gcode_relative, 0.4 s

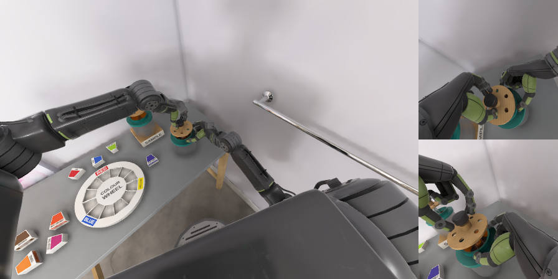R 512 -86 101, 33 76 -56, 93 -38 4, 40, tips 23 9 124, 19 85 126, 7 44 72, -10 40 64, -21 40 58. L 527 -52 179, 0 1 -100, -75 66 0, 36, tips 15 -21 125, 24 -73 126, 7 -73 126, -10 -40 66, -21 -39 59. Base. Camera 89 -26 607, 57 -21 -79, -34 -94 0

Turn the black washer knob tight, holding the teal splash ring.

T1 G91 G1 X0.0 Y0.0 Z0.0 A0.0 B0.0 C0.0 S38.6
T2 G91 G1 X-0.3 Y1.1 Z0.1 A-0.2 B-0.1 C43.3 S36.3
